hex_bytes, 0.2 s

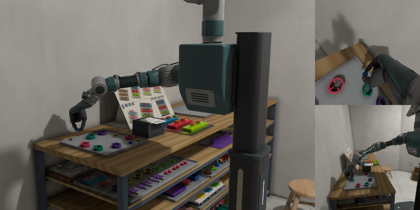R -361 414 1537, 1 100 1, -96 1 28, 4, tips 15 32 124, 16 59 126, 7 44 69, -10 40 61, -21 39 55. Base. Camera 484, 0 20 98, 100 0 0

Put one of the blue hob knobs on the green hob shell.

6D562E7747F67FD7CCFEA8008008008008008008018027EA80280B7E2800800800800800800
